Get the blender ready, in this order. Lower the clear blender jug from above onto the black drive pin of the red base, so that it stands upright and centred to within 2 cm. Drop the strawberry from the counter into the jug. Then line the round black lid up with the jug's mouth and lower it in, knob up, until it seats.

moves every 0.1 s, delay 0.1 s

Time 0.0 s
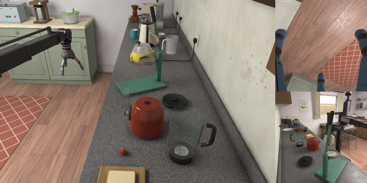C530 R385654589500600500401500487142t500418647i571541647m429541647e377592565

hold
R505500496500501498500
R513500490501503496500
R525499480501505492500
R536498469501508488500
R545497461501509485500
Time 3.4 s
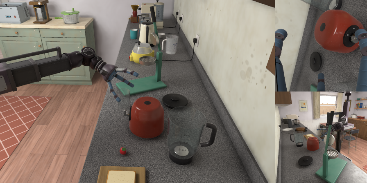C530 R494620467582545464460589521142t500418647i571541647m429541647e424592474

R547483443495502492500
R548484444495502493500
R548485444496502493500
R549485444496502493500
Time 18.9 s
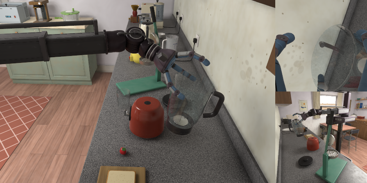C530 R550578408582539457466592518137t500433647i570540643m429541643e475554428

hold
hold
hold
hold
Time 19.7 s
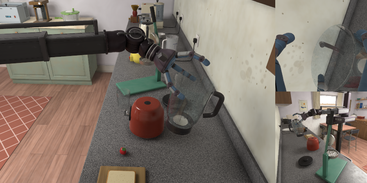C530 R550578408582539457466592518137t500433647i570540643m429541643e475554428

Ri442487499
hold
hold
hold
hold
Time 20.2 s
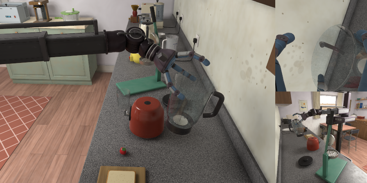C530 R550578408582539457466592518137t500433647i570541643m429541643e475554428

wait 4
Rm558484499
hold
hold
Ri442486499
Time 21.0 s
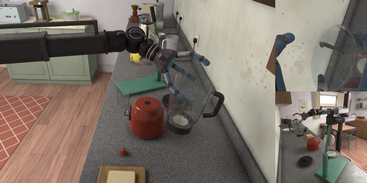C530 R550578408582539457466592518137t500433647i570541643m429541643e475554428

hold
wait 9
R496498504500500499500
R493497509
R489495516499500497500
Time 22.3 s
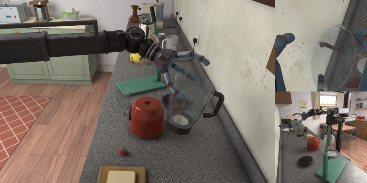C530 R549578409582538457466592518137t500433647i570541643m429541643e474554429

R485493521498500497500
R480491528498500496500
R476490534498499496500
R470491541
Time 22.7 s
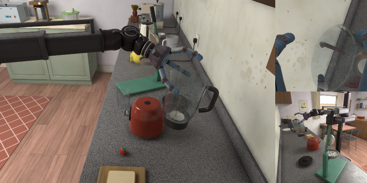C530 R545576415583535456469594516137t500433647i570541643m429541643e471554434

R466492547499499497500
R463495551m558485499
R462497552
R464498548500499499500
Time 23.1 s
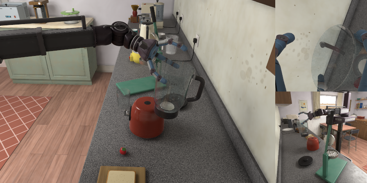C530 R535574430584532457472595515137t500433647i570541643m429541643e461554445

R467499543
R472499537
R476499531
R482499524
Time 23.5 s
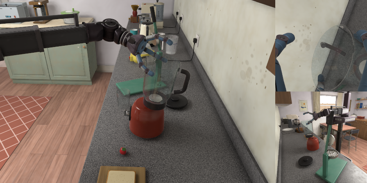C530 R525573444585531457472595514137t500433647i570541643m429541643e450554459

R486499519
R491499511
hold
hold
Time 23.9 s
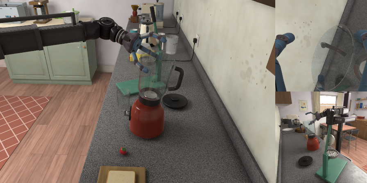C530 R521573449585531458472595514137t500433647i570541643m429541643e447554462

hold
hold
hold
hold
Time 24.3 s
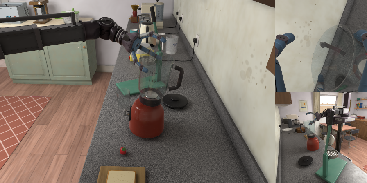C530 R521573449585531458472595514137t500433647i570541643m429541643e447554463

hold
Ri442485499
hold
hold
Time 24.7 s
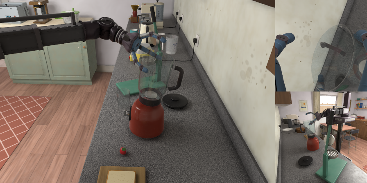C530 R521573449585531458472595514137t500433647i570541643m429541643e447554463

hold
hold
hold
hold
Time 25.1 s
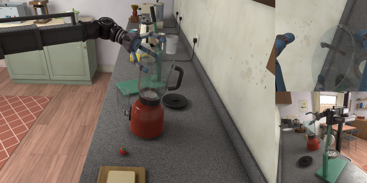C530 R521573449585531458472595514137t500433647i570541643m429541643e447554463

hold
hold
hold
hold
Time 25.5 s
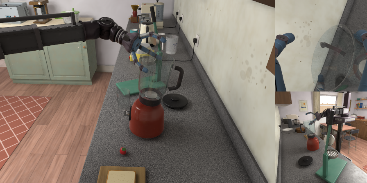C530 R521573449585531458472595514137t500433647i570541643m429541643e447554463

hold
hold
hold
hold
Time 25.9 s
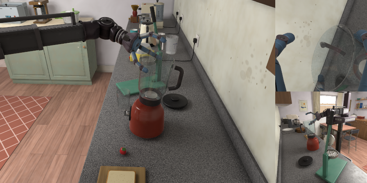C530 R521573449585531458472595514137t500433647i570541643m429541643e447554463

hold
hold
hold
hold
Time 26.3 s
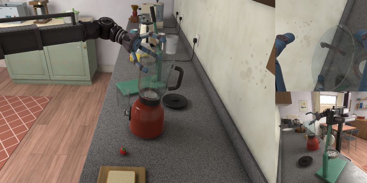C530 R521573449585531458472595514137t500433647i570541643m429541643e447554463

hold
hold
hold
hold
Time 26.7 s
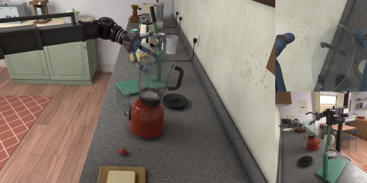C530 R521573449585531458472595514137t500433647i570541643m429541643e447554463

hold
hold
hold
hold
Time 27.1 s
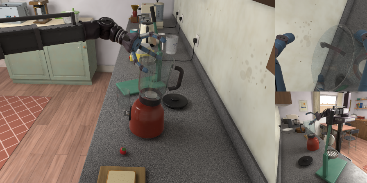C530 R521573449585531458472595514137t500433647i570541643m429541643e447554463

hold
hold
hold
hold
hold
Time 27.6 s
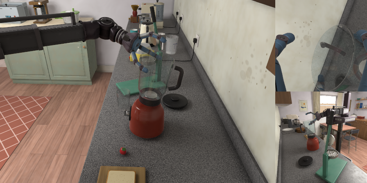C530 R521573449585531458472595514137t500433647i570541643m429541643e447554463

hold
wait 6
R499502500500500501500
R499504500501500503500
R499508500502500504500
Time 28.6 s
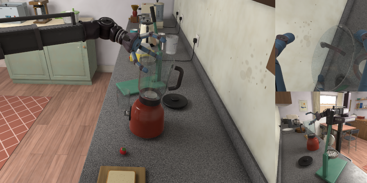C530 R521574449585532458472595514137t500433647i570541643m429541643e447554463

R499510500503500505500i443485499
R499511500503500506500
R498511500503500505500
R496509501502500505500
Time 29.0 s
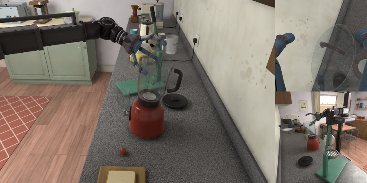C530 R521577449583536458467593516137t500433647i570541643m429541643e448554462

R492507503502500504500
R490507505502500503500i442487499
R487506507502500503500i442488499m559487499
R487506506m559488499
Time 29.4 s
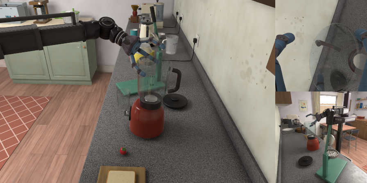C530 R519579450582541459463591518136t500433647i570538644m429539644e447554463

R488505506501500503500i442490498
Rm559490498
Ri442492498
hold
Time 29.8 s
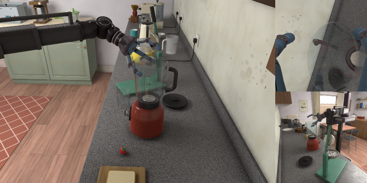C530 R515580452581543460461590519133t500433647i570534644m429535644e444554464

Ri440496497
Ri440497497
Ri439498497m559494498
Rm560495498
Rt500498500i489501503m510498503
Rt500492500i493505503m507501503
Rt500487500i497508503m503505504
Rt500485498i502513501m500510502
Rt500484495i508513496m494514497
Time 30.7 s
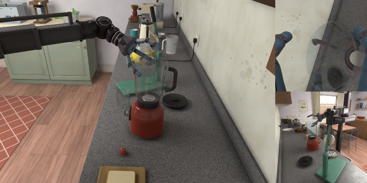C530 R515581452580544460461590519141t500425647i571536645m427534645e444554464

Rt500482490i514514489m488516489
Rt500482487i516509487m484513486
Rt500481486i517507487m482509486
Rt500487489i513504490m487504490
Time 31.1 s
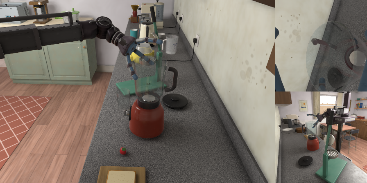C530 R515581452580544460461590519142t500401635i585553636m415553636e444554464

Rt500493494
Ri503501498
R499500500t500501500i499499501m501499501
R493502500502501501500t500507505i493495505m506496504
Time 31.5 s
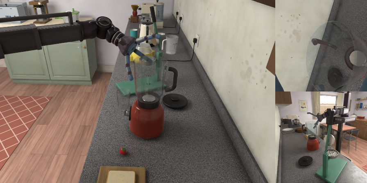C530 R515581452580544460461590519142t500391627i596556628m406555630e444554464

R484506500504502502500t500512510i488493508m511493508
R470512500508504504500t500513511i489494508m511493509
R457517500511505505500t500511509i490494508m510494508
R446521500513507507500t500511508i490494509m510494508
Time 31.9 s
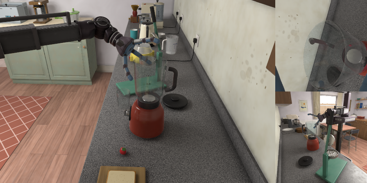C530 R511583452579547460460588523142t500402636i585549636m415549636e441554464

R439523499514508508500t500511507i489494508m512493508
R438527494515509511500t500510506i488493506m511494506
R440530488515508513500t500509503i487492503m511494503
R451533476514506517500t500508501i490494501m510495501
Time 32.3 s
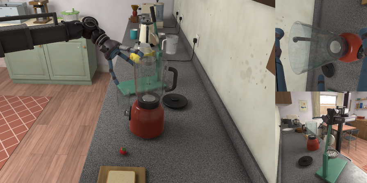C530 R494590452572558462456581539142t500415645i573543645m428542646e428554462

R464534466512503520500t500506500i491495500m511494500
R481533457510499522500t500504500i490494500m510494500
R494530451508496523500t500505500i489494500m510494500
R504527451507493523500t500510500i489494500m510494500
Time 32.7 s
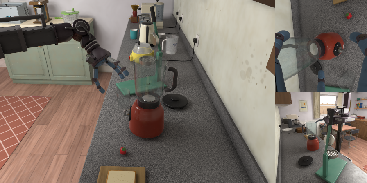C530 R480600443557575468444565551127t500424646i560535646m441534647e423554450

R509524452506491522500t500511500i489494500m510494500
R512521457506490522500t500510500i489493500m510494500
R513518461507489521500t500509500i489493500m510494500
R514516466507488521500t500509500i489494500m510494500
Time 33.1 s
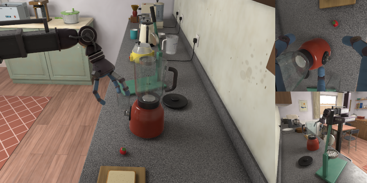C530 R481609428539589478426545550099t500436647i547527646m453527647e433554433

R515513469507487520500t500509500i489494500m510494500
R515510473507487520500t500510500i490494500m510494500
R514508476507487519500t500510500i496498500m509495500
R513505480507488517500t500510500i496498500m505497500
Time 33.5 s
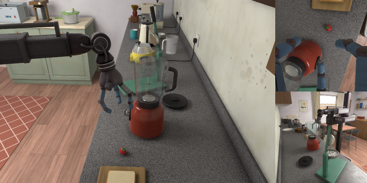C530 R486614417518598490411521540070t500449647i533519646m466520647e452554417

R511504482506490514500t500512500i497498500m503498500
R508502486505492511500t500512500m502499500
R506501489504494509500t500504499i494496499m507496498
R504500493503496506500t500501500i500500501m501500500
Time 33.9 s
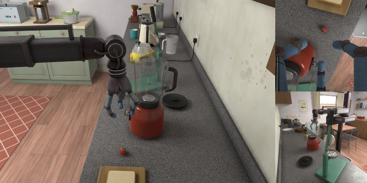C530 R489616412504600498405504531055t500463647i530517646m470517647e462554409

Rt500501500i499500500m501500500
Rt500511498i490494497m509494497
Rt500502500i501501500m498501500
Rt500501501
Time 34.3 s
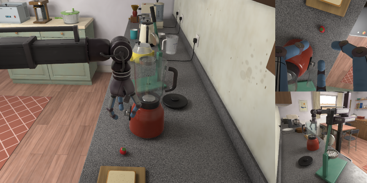C530 R489616411500600500404500528042t500468646i524514645m476514645e464554408

Rt500497501
hold
R500501500
R500505500e500506500
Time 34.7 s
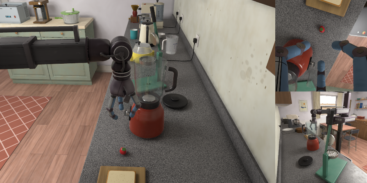C530 R489616411500600500404500528052t500466647i529517647m471517646e464554408

R500512500e500512500
R500519500e500519500
R500526500e500525500
R500532500e500528500
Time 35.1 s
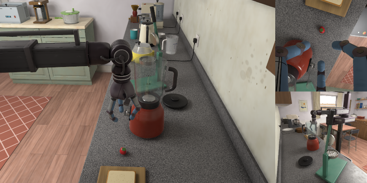C530 R489620411500600500404500528052t500466646i529517647m471517646e464559408

R500537500e500530500
R500538500e500531500
R500538500e500531500
R500538500e500531500
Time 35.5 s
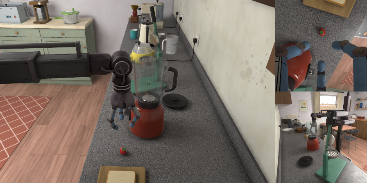C530 R489630411500600500404500528052t500466646i529517647m471517646e464569408

R500537500e500531500
R500537500e500531500
R500538500e500531500
R500538500e500531500
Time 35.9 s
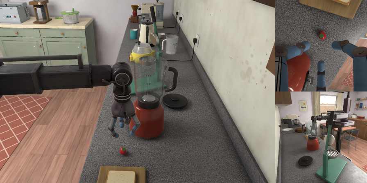C530 R489639411500600500404500528052t500466646i529517647m471517646e464576408

R500538500e500531500
R500537500e500531500
R500537500e499531500
R500538500e499531500
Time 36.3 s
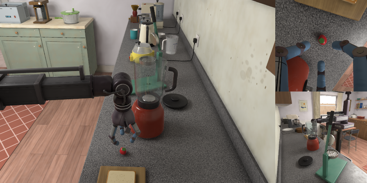C530 R489649411500600500404500528052t500466646i529517647m471517646e464586408

R500538500e499531500
R500538500e499531500
R500536500e499531500
R499533500e499531500
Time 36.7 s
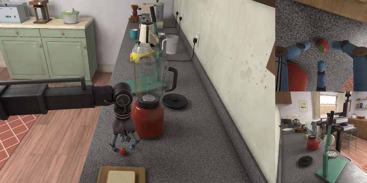C530 R489659411500600500404500528052t500466646i529517647m471517646e464596408

R499527500e499528500
R500519500e499520500
R500510500
hold
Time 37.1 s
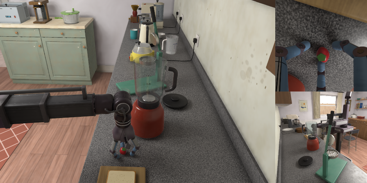C530 R489667411500600500404500528052t500465646i529516645m470516645e464606408

Rt500504500i496498500m504499500
Rt500509498i489494498m511495498
Rt500516496i481490494m519490494
Rt500520494i477487491m523487491
Rt500516496i486492494m514491494
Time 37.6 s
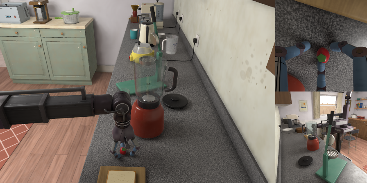C530 R490667410502600499404502528032t500470644i518511642m482511642e464606408

Rt500511499i495497499m505497499
Rt500503501i503501503m497502503
R498499501t500496503i511506505m489506505
R498498501i512506505m489506505
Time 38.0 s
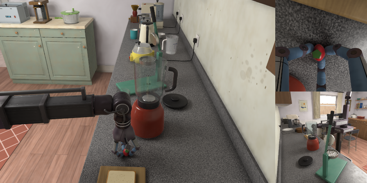C530 R490667410502600499404502528024t500474643i514509642m485509642e464606408

R498498501
Rt500494502i510506503m491505503
hold
hold
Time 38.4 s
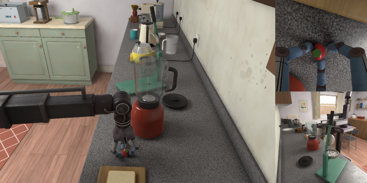C530 R489667411501600500404501528036t500472645i522512645m479512645e464605408

hold
hold
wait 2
R501499501
R501498501
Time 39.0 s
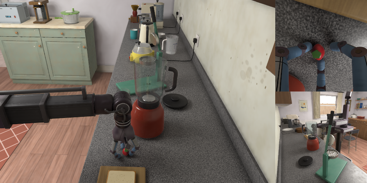C530 R489667411500600500404500528042t500470645i525514645m476514645e464605408

hold
R500499500
Ri502501501m497502501
Rt500499500
R500500500
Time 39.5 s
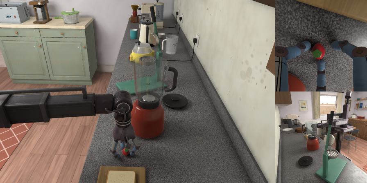C530 R489666411500600500404500528050t500467646i529517647m472516647e464605408

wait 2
Ri501501500
Rm498501500
R502500499
R505500497
R506500496
R505500497m501500500
Ri500499500
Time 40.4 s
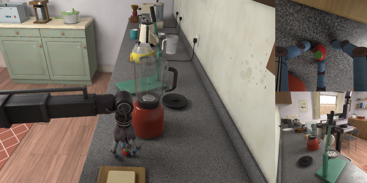C530 R490666410500600500404500528053t500466646i529517647m470518647e465605407

Rm501499500
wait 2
Rt500504500i496497500m504497500
hold
Rt500504500i495498500m505497500
